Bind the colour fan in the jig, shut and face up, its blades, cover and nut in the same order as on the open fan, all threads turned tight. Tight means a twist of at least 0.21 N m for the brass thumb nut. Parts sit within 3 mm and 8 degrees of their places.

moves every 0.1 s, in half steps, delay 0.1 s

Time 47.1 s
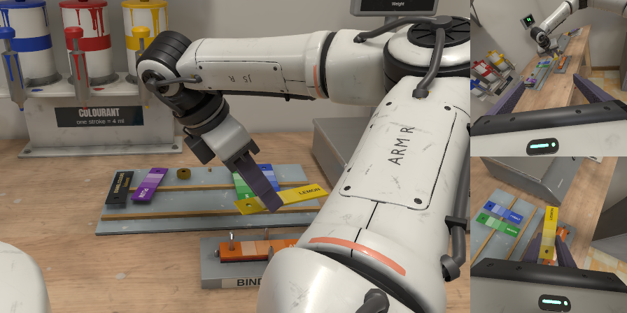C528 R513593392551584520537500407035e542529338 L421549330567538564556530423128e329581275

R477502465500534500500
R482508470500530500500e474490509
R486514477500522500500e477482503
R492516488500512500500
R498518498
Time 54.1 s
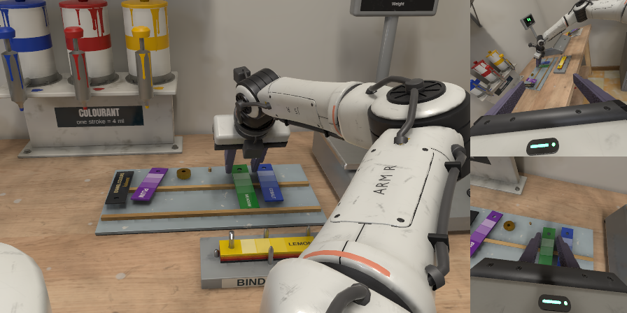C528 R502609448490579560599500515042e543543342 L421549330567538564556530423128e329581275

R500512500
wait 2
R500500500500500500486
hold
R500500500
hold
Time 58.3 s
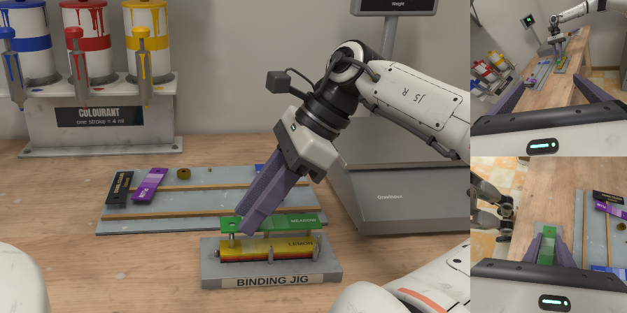C528 R503597383447585495490500599035e568547318 L421549330567538564556530423128e329581275

hold
hold
hold
R500504502500502500500
R498508502
R498514500
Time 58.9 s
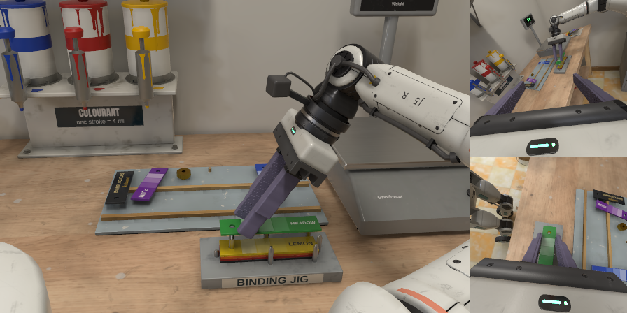C528 R502599383447585495490500600035e569547318 L421549330567538564556530423128e329581275

R500516500
R502518500
R500520500
R500522500
R500524500498500500510
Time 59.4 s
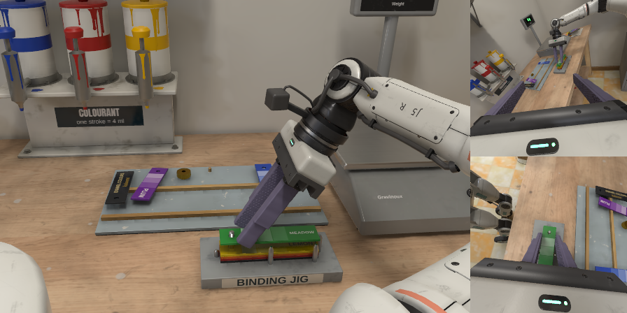C528 R502603383447585495491500600035e569548318 L421549330567538564556530423128e329581275

R500516500498500500507
hold
hold
hold
hold
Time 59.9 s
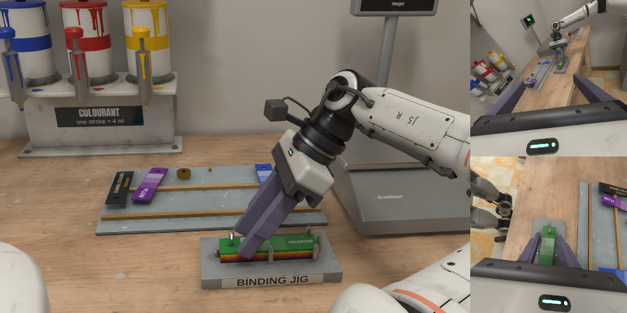C528 R502607383447585494491501600042e569549318 L421549330567538564556530423128e329581275

hold
hold
R500482500
R501462504502504500500
R502446519502512500500
R505442536500522500500
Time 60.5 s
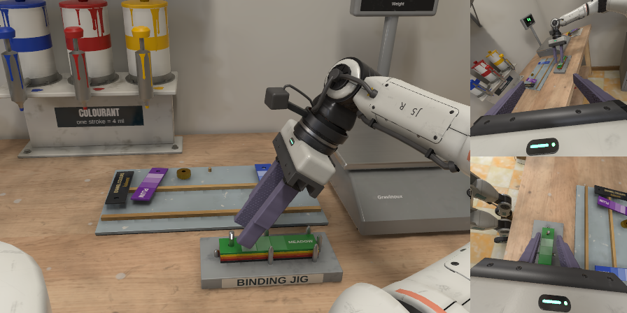C528 R502601384447585497493500600042e569548318 L421549330567538564556530423128e329581275

R507466548500530502500
R505490556502536502500
R506502558502538500500
R508502561502536500500e492490509
R508502559502536502500
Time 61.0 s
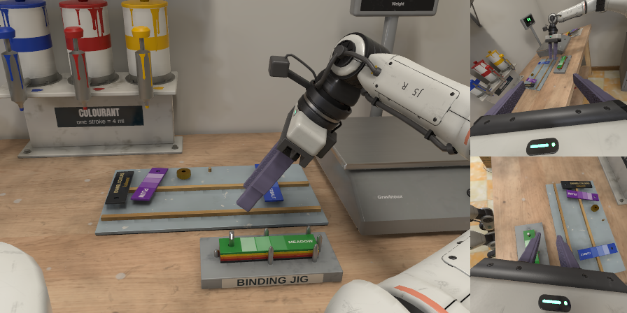C528 R504595399448584514524499597042e567547320 L421549330567538564556530423128e329581275

R508500559502538502500
R511504557502538500500
R510504559502536500500
R510502559502536500500
R511502557502538500500
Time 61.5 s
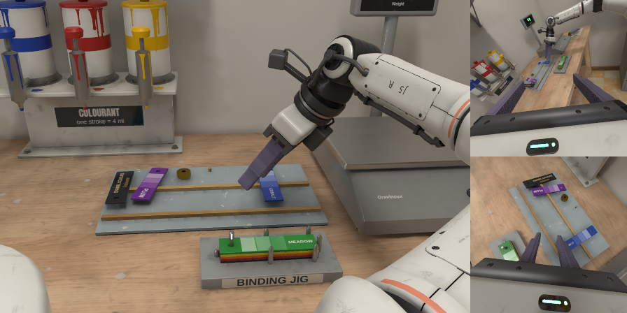C528 R507595415455583532557499582042e565545323 L421549330567538564556530423128e329581276

R511502555502538500500
R511502555502536500500
R511502557502536500500
R511502557502536500500
R513502558504538501500
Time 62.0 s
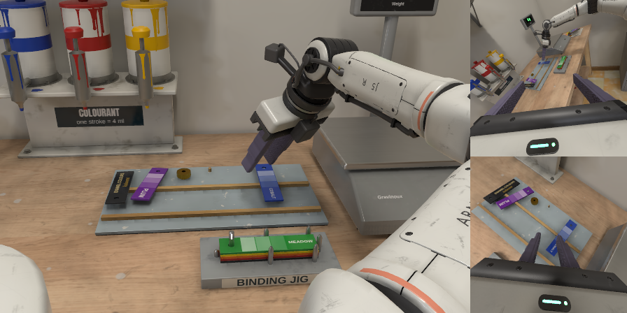C528 R510596431468583547582499557042e559543329 L421549330567538564556530423128e329581276

R513502556504538501500
R513500556502538502500e461484531
R514502554502536502500
R512504551502534500500
R511510547502532500500
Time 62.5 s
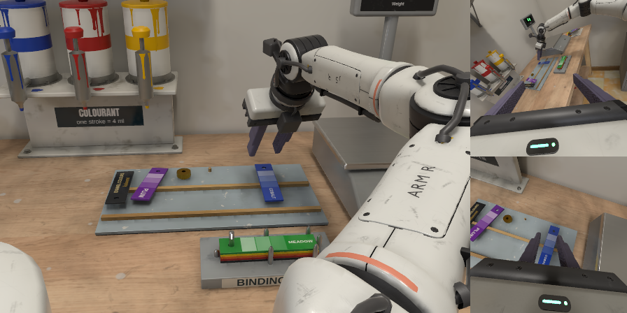C528 R514597446485581556597500525042e549540337 L421549330567538564556530423128e329581275

R507520534502524500500
R506528520502514498500
R505522507500506498500
R500510502
hold
